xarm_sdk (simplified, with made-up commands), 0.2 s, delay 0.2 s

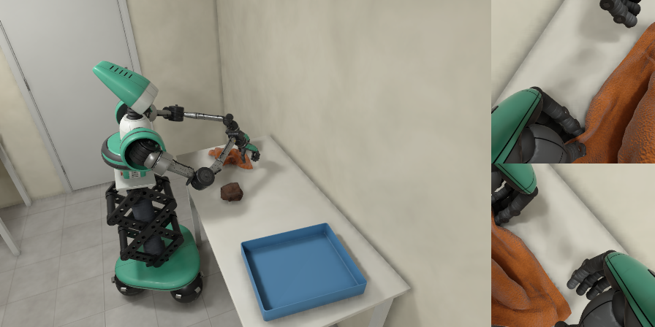R 607 -47 58, -7 -2 -100, 97 25 -7, 43, tips 15 18 124, 21 76 125, 3 76 125, -12 76 121, -28 78 109. L 630 126 17, -12 6 -99, -89 44 13, 2, tips 15 -37 125, 21 -54 126, 1 -53 127, -13 -48 122, -28 -49 109. Base. Camera 49 -1519 1123, 28 77 -57, 93 -36 -3
right.set_servo_cartesian([606.8, -46.6, 57.8, -175.8, 0.1, 104.6])
right.set_gripper_position(378)
right.move_thumb(15.1, 18.1, 124.3)
right.move_index(20.8, 75.7, 125.5)
right.move_middle(3.4, 75.7, 125.1)
right.move_ring(-12.5, 76.2, 121.4)
right.move_little(-28.1, 78.4, 109.3)
left.set_servo_cartesian([630.0, 126.1, 17.1, 172.3, 0.2, -116.1])
left.set_gripper_position(17)
left.move_thumb(14.7, -36.6, 124.7)
left.move_index(21.2, -54.3, 126.2)
left.move_middle(0.7, -52.6, 126.7)
left.move_ring(-12.8, -48.1, 122.3)
left.move_little(-27.9, -49.4, 109.1)
base.move(0.0, 0.0, 0.0)

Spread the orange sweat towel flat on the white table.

right.set_servo_cartesian([613.5, -42.2, 51.0, -175.8, 0.1, 107.1])
right.set_gripper_position(270)
right.move_thumb(15.6, 24.1, 123.3)
right.move_index(20.8, 72.3, 125.0)
right.move_middle(4.4, 73.2, 124.6)
right.move_ring(-12.5, 73.2, 121.4)
right.move_little(-27.0, 74.4, 109.3)
left.set_servo_cartesian([630.0, 127.3, 13.5, 172.2, 0.2, -116.0])
left.set_gripper_position(0)
left.move_thumb(21.7, -82.4, 97.6)
left.move_index(18.5, -28.1, 112.9)
left.move_middle(5.6, -36.9, 118.4)
left.move_ring(-12.6, -47.2, 121.9)
left.move_little(-27.7, -49.9, 109.1)
base.move(0.0, -0.1, 0.0)
